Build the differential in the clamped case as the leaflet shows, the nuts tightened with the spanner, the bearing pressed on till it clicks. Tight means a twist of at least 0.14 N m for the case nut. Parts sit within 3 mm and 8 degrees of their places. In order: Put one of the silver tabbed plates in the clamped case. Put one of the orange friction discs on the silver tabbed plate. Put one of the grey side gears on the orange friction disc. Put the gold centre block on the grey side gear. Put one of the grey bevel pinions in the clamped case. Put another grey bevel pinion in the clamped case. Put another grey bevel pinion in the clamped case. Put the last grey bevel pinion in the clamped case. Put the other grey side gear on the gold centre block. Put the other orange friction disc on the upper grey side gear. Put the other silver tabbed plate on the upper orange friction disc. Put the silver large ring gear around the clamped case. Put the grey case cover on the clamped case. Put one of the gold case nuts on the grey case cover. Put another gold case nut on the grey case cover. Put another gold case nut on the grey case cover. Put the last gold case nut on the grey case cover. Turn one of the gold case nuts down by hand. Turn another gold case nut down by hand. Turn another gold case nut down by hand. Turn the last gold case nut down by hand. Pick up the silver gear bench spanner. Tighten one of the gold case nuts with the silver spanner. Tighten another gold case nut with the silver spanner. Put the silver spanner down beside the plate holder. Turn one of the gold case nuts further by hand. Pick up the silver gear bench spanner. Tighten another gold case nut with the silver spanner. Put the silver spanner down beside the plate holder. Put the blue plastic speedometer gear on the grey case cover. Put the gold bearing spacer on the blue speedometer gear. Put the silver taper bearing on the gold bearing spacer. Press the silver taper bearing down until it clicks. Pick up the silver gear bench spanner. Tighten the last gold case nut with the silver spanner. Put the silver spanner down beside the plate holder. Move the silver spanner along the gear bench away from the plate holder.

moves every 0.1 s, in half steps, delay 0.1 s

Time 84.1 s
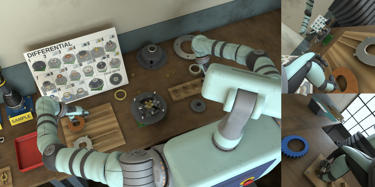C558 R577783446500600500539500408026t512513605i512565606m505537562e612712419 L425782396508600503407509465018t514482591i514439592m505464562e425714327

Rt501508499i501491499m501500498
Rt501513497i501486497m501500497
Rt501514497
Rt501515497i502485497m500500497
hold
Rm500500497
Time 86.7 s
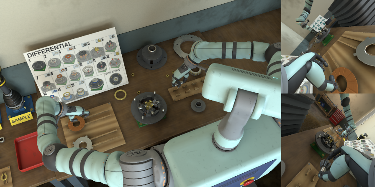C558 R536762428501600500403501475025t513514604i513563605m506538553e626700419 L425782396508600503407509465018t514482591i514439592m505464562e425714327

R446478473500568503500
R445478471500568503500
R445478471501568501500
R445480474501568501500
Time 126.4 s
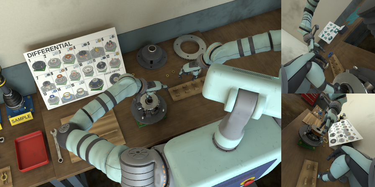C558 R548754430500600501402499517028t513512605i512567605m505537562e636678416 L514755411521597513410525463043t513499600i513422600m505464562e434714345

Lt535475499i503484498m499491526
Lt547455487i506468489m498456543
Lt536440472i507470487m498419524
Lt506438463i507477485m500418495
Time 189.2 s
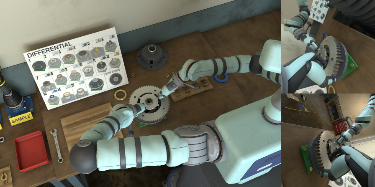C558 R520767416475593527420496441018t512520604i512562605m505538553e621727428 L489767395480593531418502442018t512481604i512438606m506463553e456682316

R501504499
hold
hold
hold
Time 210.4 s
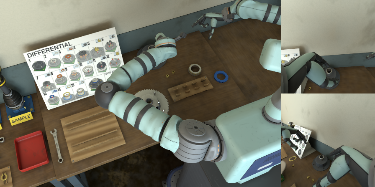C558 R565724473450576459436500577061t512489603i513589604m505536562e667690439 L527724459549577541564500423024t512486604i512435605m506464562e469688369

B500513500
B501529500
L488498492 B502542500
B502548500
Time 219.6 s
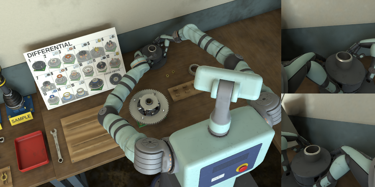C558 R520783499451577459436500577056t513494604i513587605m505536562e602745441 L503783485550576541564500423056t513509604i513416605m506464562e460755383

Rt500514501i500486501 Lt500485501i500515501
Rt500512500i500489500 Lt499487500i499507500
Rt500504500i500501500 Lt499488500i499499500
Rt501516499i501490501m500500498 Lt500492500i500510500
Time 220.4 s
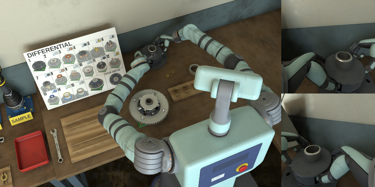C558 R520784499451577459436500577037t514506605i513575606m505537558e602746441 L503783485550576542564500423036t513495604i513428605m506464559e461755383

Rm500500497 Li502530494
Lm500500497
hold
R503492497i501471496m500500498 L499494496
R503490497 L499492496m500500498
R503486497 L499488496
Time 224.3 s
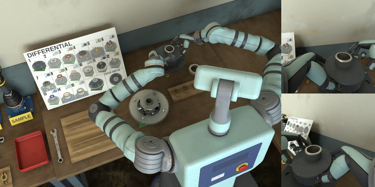C558 R539750465446577466446500584037t514507605i513574605m506538553e648725436 L522749454555576535554500416037t514495605i513429605m506463553e452744381

R528488451501520501500 L513488464501522501500
R527488455500520500500 L512490468500520500500
R523488460500518500500 L510488472500518500500
R520490469500514500500t501531493i502472497 L507488475500516500500
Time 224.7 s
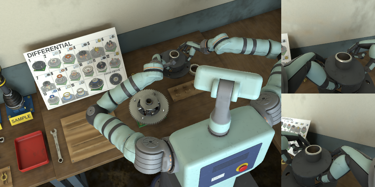C558 R545749455441577475460499591037t514507605i513574605m506538553e654722433 L526749447559576527541500409037t513495605i513429605m506463553e450745379

R517490474500510500500 L505490479501512501500
R512488481500506500500 L502490485501508501500t500470495
R508488488500504500500 L499490490
L496490493501502499500
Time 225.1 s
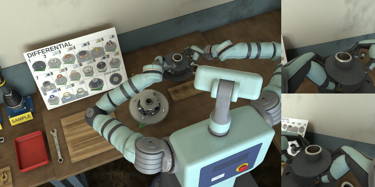C558 R547749451439576479466499594036t514507604i512575605m506538553e656721431 L528749444561576522534500406036t514495605i513429605m506463553e449745378

R504490496
hold
hold
B499501500
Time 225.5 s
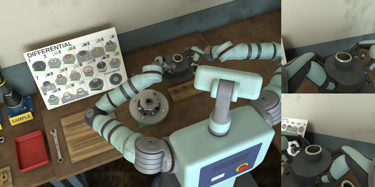C558 R547749450439576479467500594036t514508604i512575605m506538553e656721431 L528749444561576522534500406036t514495604i513429605m506463553e449745378

Rt500530494 B494507500
B484518500
R499484490501500499500 B474528500
B467536500
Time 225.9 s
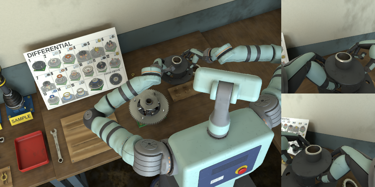C558 R544750443439576478467500594036t514508604i512575605m506538553e652721423 L524749437561576521534499406036t514495604i513429605m506463553e444745369

B464539500
B466536500
B474529500
B484518500
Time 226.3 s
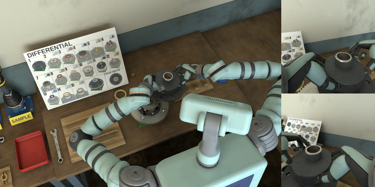C558 R533748421439577479467499594036t514507604i512575605m506538553e642721404 L513748415562576522534501406036t514495604i513429605m506463553e435745351

hold
Lt499470495
hold
hold
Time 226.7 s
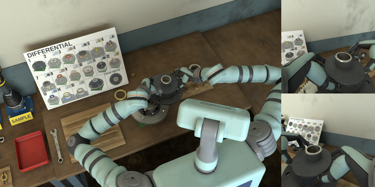C558 R533750422439576478467500594036t514508604i512575605m506538553e641721402 L513749416561576521534500406036t513495604i512429605m506463553e434745349

Rt499530494i503471497
hold
hold
hold
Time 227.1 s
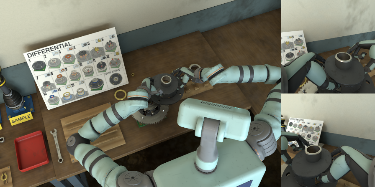C558 R532749421439577479467500594036t514508604i513575605m506538553e641721402 L513749415561576522534500406036t513495604i512429605m506463553e434745349

hold
hold
R499496493500500500500 L498492491500500500500
R498498491 L496494490
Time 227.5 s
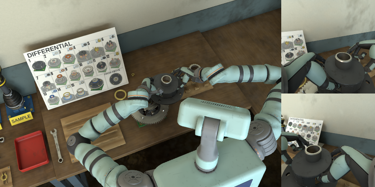C558 R532750421439576479468500595036t513508604i513575605m506538553e641722403 L513749415561576522534500406036t513495604i512429605m506463553e434745349

R499496490 L496494490
R500494492 L498494491
L496492493
hold
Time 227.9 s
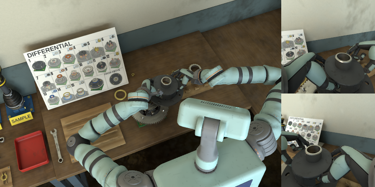C558 R532751420439576479468500595036t512508604i513575605m506538553e641722403 L513750414561576522534500406036t512495604i512429605m506463553e434746348

hold
R499490496 L495490494
R496488493503498500500 L492490491503500500500
R489488488504498499500 L485490486
R483486483503498497500 L478488482503502497500
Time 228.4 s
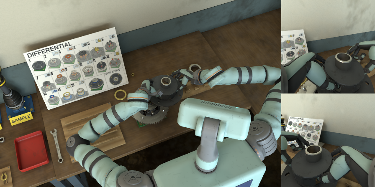C558 R531751420439577479468500595036t512508604i513575605m506538553e639723404 L512750413561576523535500406036t512495604i512429605m506463553e433746347

R474484480503498497500 L471488480
R470486476504498496500 L466488477503502497500
R466482471504498496500 L461490471504502496500
R462482470 L456490469
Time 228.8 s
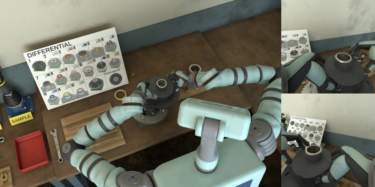C558 R525750416441579481468499595036t512508604i513575605m506538553e632724408 L506750410563574524535501406036t512495604i512429605m506463553e427747339

R462486470503498497500 L456490469504502499500
R465488473 L461492471
R470492476 L465494475
R477494480 L471494480
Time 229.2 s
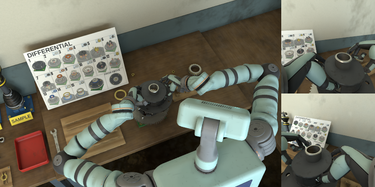C558 R517750411442580482468498595036t512508604i513575605m506538553e621725413 L498750404564572525534502406036t512495604i512429605m506463553e421747329

R485498486 L482500486
R495504491 L491506490
R500502494 L496504493
R504498496 L499500496t499470496
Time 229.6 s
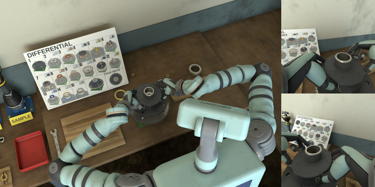C558 R513752408442580482468498595036t512508604i513575605m506538553e618727414 L494752402564572525534502406036t512495604i512429605m506463553e420748324

R506494497
hold
hold
Rt501530494
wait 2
R504490499
R504494499500500503500 L500492497500502503500
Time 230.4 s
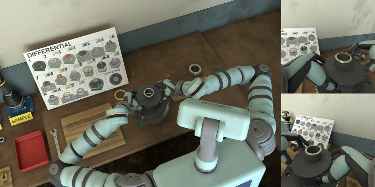C558 R513753408442580482467498595036t513508604i513575605m506538553e618728414 L494753402564572525534502406037t512495604i512429605m506463553e420749324

R506500497498500504500 L500498497498502504500
R507502499498498504500 L500500497498502504500
R506504500 L500504497
R504506499 L500506497
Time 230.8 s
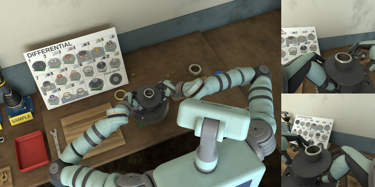C558 R514755409440578481468498595036t513508604i513575606m506538553e619731413 L494755402563574524534501406037t512495604i512429605m506463553e421749325

R503508497 L499506496
R503506497 L499506496
R504502499 L499504496
R504498499 L500498497
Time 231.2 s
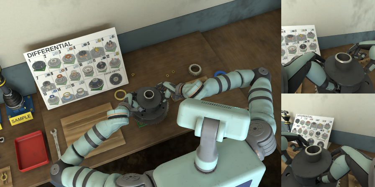C558 R514759409440578481468498595036t513508604i513575605m506538553e619734412 L494758402563574524534501406037t512495604i512429605m506463553e421751324

L500494497
hold
hold
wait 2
R504492496 L500494494
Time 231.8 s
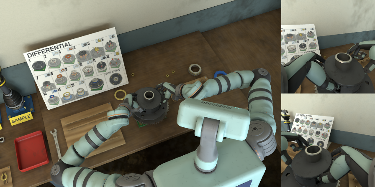C558 R514759409440578481468498595036t513508604i513575605m506538553e620734412 L494759402563574524534501406037t511495604i512429605m506463553e421752324

R504494496 L500496494
R503498497 L499498496
R503498497 L499500496
R503498497t502530494 L499500496
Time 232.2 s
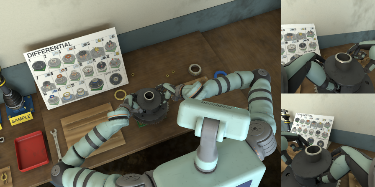C558 R514761409440578481468498595036t513508604i513575605m506538553e620735412 L494761402563574524534501406037t512495604i512429605m506463553e421753323

R504496499500498500500 L499496496
hold
hold
hold
hold
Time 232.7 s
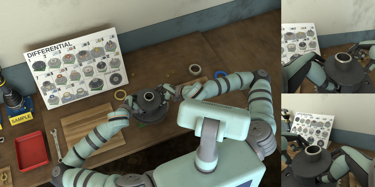C558 R514762409440578481467498595036t513508604i513575606m506538553e620736412 L494761402563574524534501406037t512495604i512429605m506463553e422753323

R503490497
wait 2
R508492500t500516499i500485500 L496494496t500485499i502515499
R514488501t499500500i500499500 L491490492t499500500i500501500
R518484502t500499500i500501500 L486486491t499501500i499499500
R520482504t499500500 L484484491t498500500i499499500
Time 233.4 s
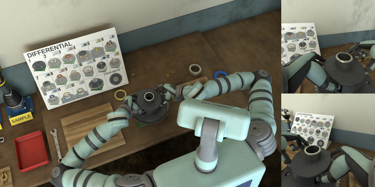C558 R515761409440578481467498594042t512503604i514578605m506538553e622735411 L493761402563574524534501406043t511500604i512425605m506463553e421752321

Rt502501500i500500501 L491486492t501499500i500501500
R501496499t501493500i500505500m500499503 Lt501503500i501497500m500500501
Rt500488500i500511499m500500505 Lt501508500i501490500m500501504
Rt499488500i499510498m500500505 L500498500t501510500i501488500m500501506
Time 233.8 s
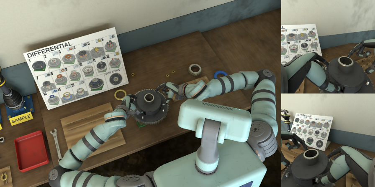C558 R517760409440578481467498594049t514498605i513583605m506537556e623734411 L492760401563574524534502406046t512501604i512422605m506463554e420751320

Ri499505499m500500505 Lt501506500m500501506
Ri499500500m500500504 Lm500500505
Ri500498501m500500503
Rm500500502 Lm500499502
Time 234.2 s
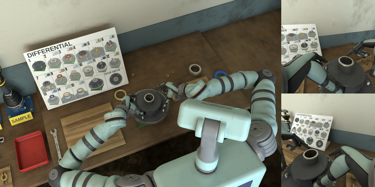C558 R517760409440578481467498594058t513492604i512587604m506537561e623734411 L492760401563574524534502406056t513508604i513413605m506464561e420751320

R501498501
Rt500501500
hold
hold
R510486502t500508501i500493501 L490486495t500494500i500505500
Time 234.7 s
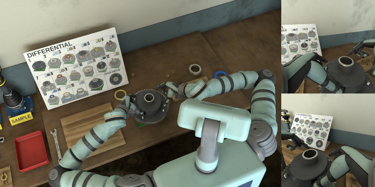C558 R517760410440578481467498594057t513493604i513586605m505537562e623734411 L492760401563574524534502406056t513507604i513414605m506463562e420751320

R522476507t500513501i500488501 L479474492t500488500i500511500
R536460516503496497500t500513500i500488500 L468456491500506503500t500488500i500512500
R544454531505486493500t500511500i500490500 L463444495500516508500t500489500i500512500
R533484551511470485500t500511500i500490500 L481462517501534516500t500488500i500513500
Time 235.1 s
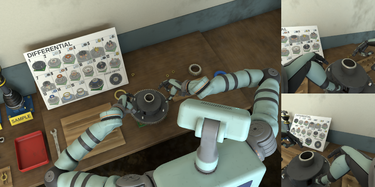C558 R522754413442579480465498593037t513505605i513573606m505537562e631726408 L486753400562575521530502405038t513496605i513426605m506463562e416742317

R517522570515454478500t500513500i500489500 L502488538499552523500t500488500i500513500e514490555
R508544581517446474500t500511500i500489500 L513502550499560525500t500490500i500511500
R507546583520444474500t500502499i500496499 L516506550500562527500t500492500i500505500
R507546577524444476500t501512497i502487497m500500498 L517504546504560526500t500498500i500503500
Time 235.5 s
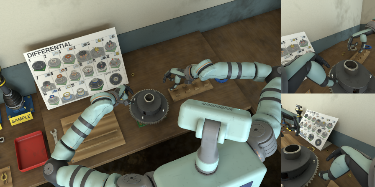C558 R527760429464589473435497576018t513518605i513561606m506537562e630725409 L486752408552585498492503400018t513483605i513440605m506463562e420740331

R509546573527444479500t500502500i500497500m500500501 L517502543509560525500t500501500i500501500
R509544570529444482500t500505499i500493499m499500500 L517504543511560525500t500493498i501509498
R509546570532444485500t501514496i502485495m500500498 L517506543514560525500t500498500i500501500
R509546570532446488500t499498501i499503501m500500501 L517508543517560522500t501492498i501507498
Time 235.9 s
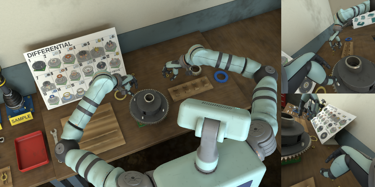C558 R529771446489598481409497541009t513524603i513553604m505537562e620731413 L489754418531594484447502415011t513478604i513446604m506463562e430738347

R508542566530450489500m500500501 L516512542519560521500t500501501i500496501
R506532548525462491500t499491502 L516522542520560520500
R504518529516476494500 L516532539522558515500
R504506513509488498500i500501500 L516540539523558514500
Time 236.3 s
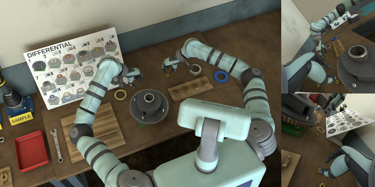C558 R531780459499600497400499509013t512522604i513557606m505537562e611736414 L492759428510599487415502448012t513478605i513443605m506463562e443738359

R501498501504496499500 L514548536525556513500i499500500
L509568522518538508500
R500496497 L504582507508516503500
L500568500
